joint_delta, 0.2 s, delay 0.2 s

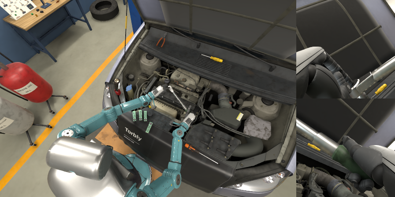R joints 38 19 -36 72 -45 -33 94, 701 -223 969, 75 6 -66, 65 -29 71, 0, tips 67 97 75, 21 34 72, 5 32 61. L joints 60 5 -57 40 61 25 -17, 749 30 1056, 86 -33 -40, -35 18 -92, 0, tips 21 -44 80, 17 -50 125, 6 -43 75. Torso joints 368. Base. Camera 201 -247 2006, 35 33 -88, 59 -81 -7

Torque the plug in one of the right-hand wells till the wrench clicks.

R535512477468524526466500t497498505i501501491m500507494 L517482471444485520545500t500499501i501505498m500500500
